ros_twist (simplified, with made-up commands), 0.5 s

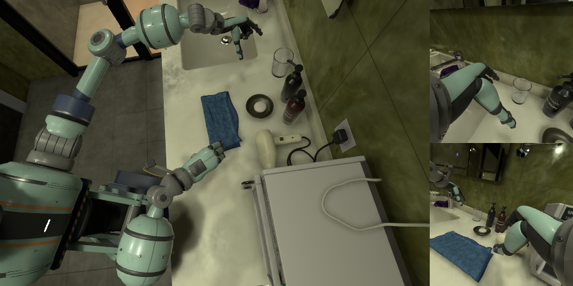R 516 314 152, 13 59 -80, 73 49 48, 20, tips 15 22 125, 15 71 125, 7 43 74, -10 40 66. L 565 725 150, 56 -20 -80, -46 -88 -10, 72, tips 15 12 123, 15 -105 123, 7 -44 74, -10 -40 66. Camera 626 138 774, -17 29 -94, 97 21 -11

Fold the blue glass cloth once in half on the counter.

right_twist: {linear: {x: 0.000, y: 0.000, z: 0.000}, angular: {x: 0.00, y: 0.00, z: 0.00}}
right_gripper: {position: 0.020}
right_thumb: {thumb_x: 0.000, thumb_y: 0.000, thumb_z: 0.000}
right_index: {index_x: 0.000, index_y: 0.000, index_z: 0.000}
right_middle: {middle_x: 0.000, middle_y: 0.000, middle_z: 0.000}
right_ring: {ring_x: 0.000, ring_y: 0.000, ring_z: 0.000}
left_twist: {linear: {x: 0.058, y: 0.029, z: -0.027}, angular: {x: -0.21, y: -0.23, z: 0.49}}
left_gripper: {position: 0.072}
left_thumb: {thumb_x: 0.000, thumb_y: 0.000, thumb_z: 0.000}
left_index: {index_x: 0.000, index_y: 0.000, index_z: 0.000}
left_middle: {middle_x: 0.000, middle_y: 0.000, middle_z: 0.000}
left_ring: {ring_x: 0.000, ring_y: 0.000, ring_z: 0.000}
